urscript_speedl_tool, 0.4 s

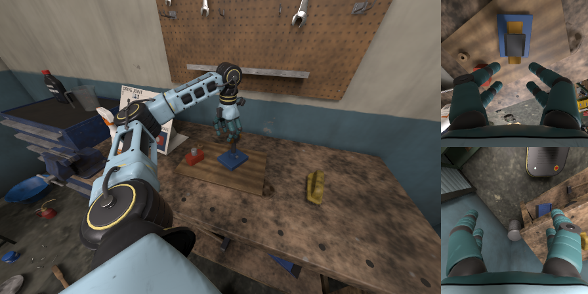R 423 199 -219, 0 100 0, -63 0 78, 112, tips 19 -66 131, 19 66 131, -19 66 131, -19 -66 131. L 26 328 503, 0 100 0, 67 0 -74, 44, tips 18 30 131, 19 -30 131, -19 -30 131, -19 30 131. Base. Head 51 38. Camera 516, 0 62 79, 100 0 0

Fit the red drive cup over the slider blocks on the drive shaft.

speedl(in_tool([0.000, 0.000, 0.000, 0.00, 0.00, 0.00]), a=5) # right
rq_move(0) # right
set_thumb([0.000, 0.000, 0.000]) # right
set_index([0.000, 0.000, 0.000]) # right
set_middle([0.000, 0.000, 0.000]) # right
set_ring([0.000, 0.000, 0.000]) # right
speedl(in_tool([-0.016, -0.021, -0.026, 0.00, 0.00, 0.00]), a=5) # left
rq_move(115) # left
set_thumb([0.000, 0.022, 0.000]) # left
set_index([0.000, -0.022, 0.000]) # left
set_middle([0.000, -0.024, 0.001]) # left
set_ring([0.000, 0.024, -0.001]) # left
set_base([0.000, 0.000, 0.000])
set_head([0.00, 0.00])
